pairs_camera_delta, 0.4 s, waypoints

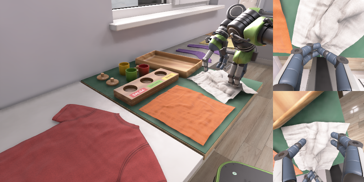R 371 -114 846, 3 87 49, 92 -21 32, 66, tips 0 -43 145, 12 41 147, -12 41 147. L 398 -33 702, 2 87 49, 76 -33 56, 0, tips 0 5 142, 12 -3 144, -12 -4 144. Base. Camera 1173, -3 -87 -50

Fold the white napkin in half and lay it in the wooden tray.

R: position x=+1 y=+22 z=+12 rotation rx=+1.1 ry=+0.9 rz=-1.8 grip=-1 thumb thumb_x=+0 thumb_y=+1 thumb_z=+1 index index_x=+0 index_y=+0 index_z=+0 middle middle_x=+0 middle_y=+0 middle_z=+0 | L: position x=+0 y=+0 z=+0 thumb thumb_x=+0 thumb_y=-24 thumb_z=-16 index index_x=+0 index_y=+19 index_z=-11 middle middle_x=+0 middle_y=+20 middle_z=-12 | base forward=+0 left=+0 turn_left=+0.0
